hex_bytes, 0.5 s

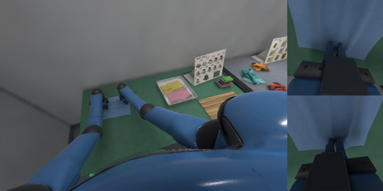R -170 799 489, 0 100 0, -30 0 96, 11. L -352 799 438, 0 100 0, 29 0 -96, 15. Base. Head -17 54. Camera 1613, 0 81 58, 100 0 0

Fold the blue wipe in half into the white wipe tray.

80C80D7DA800800800E4780D7F67C5800800800DA8800800800800800
